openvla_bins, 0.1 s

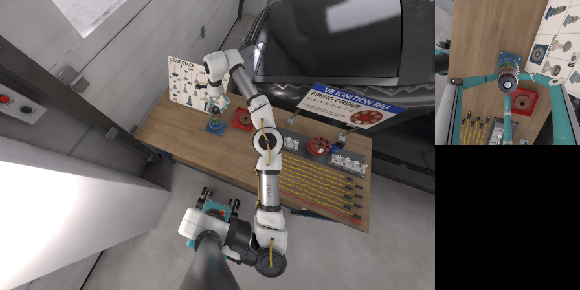R -10 -205 833, 0 36 93, 59 -76 29, 54, tips 0 -33 200, 29 17 199, -29 17 199. Camera 927, 0 -36 -93

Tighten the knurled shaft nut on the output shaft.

128 128 128 128 113 90 52 128 133 128 124 126 128 132 126 128
